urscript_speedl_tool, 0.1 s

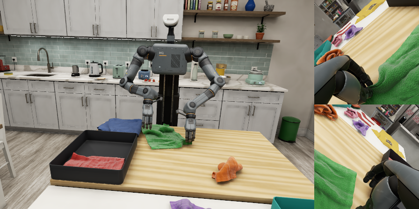R -35 490 1197, 0 100 1, -3 1 -100, 55, tips 16 11 124, 27 82 125, 6 82 125, -16 83 121. L 217 565 1154, 2 100 0, 7 0 100, 1, tips 16 -40 122, 24 -58 125, 6 -58 125, -13 -51 121. Base. Camera 1388, 1 28 96, 100 -3 0

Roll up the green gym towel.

speedl(in_tool([0.044, 0.079, 0.042, -0.04, 0.02, -0.27]), a=5) # right
rq_move(110) # right
set_thumb([0.000, 0.000, 0.000]) # right
set_index([0.000, 0.000, 0.000]) # right
set_middle([0.000, 0.000, 0.000]) # right
set_ring([0.000, 0.000, 0.000]) # right
speedl(in_tool([0.000, 0.000, 0.000, 0.00, 0.00, 0.00]), a=5) # left
rq_move(255) # left
set_thumb([0.000, 0.000, 0.000]) # left
set_index([0.000, 0.010, -0.003]) # left
set_middle([0.000, 0.000, 0.000]) # left
set_ring([0.000, 0.000, 0.000]) # left
set_base([0.000, 0.000, 0.00])
